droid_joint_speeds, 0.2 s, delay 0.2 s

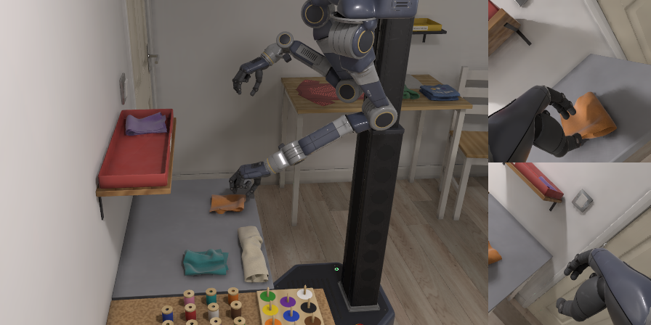R joints 27 -24 8 138 41 -76 -45, 334 -231 324, 25 6 -97, 93 25 26, 40, tips 15 19 124, 24 74 125, 6 74 125, -10 41 66, -21 39 60. L joints 33 -29 -32 82 40 -4 -60, 376 72 63, 32 -5 -95, -93 16 -32, 32, tips 15 -23 124, 23 -70 126, 6 -70 126, -10 -40 66, -21 -39 60. Torso joints 760. Base. Camera 515 1616 942, -8 -89 -44, -100 9 0

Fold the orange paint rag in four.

[0.00, 0.00, 0.00, 0.00, 0.01, 0.00, 0.00, 0.59, 0.000, 0.000, 0.000, 0.000, 0.000, 0.000, 0.000, 0.000, 0.000, 0.000, 0.000, 0.000, 0.000, 0.000, 0.000, 0.06, 0.20, 0.07, 0.19, -0.29, -0.80, 0.03, 0.62, 0.000, 0.006, 0.000, 0.000, 0.000, 0.000, 0.000, -0.006, 0.000, 0.000, 0.000, 0.000, 0.000, 0.000, 0.000, 0.000, 0.000, 0.000, 0.00]
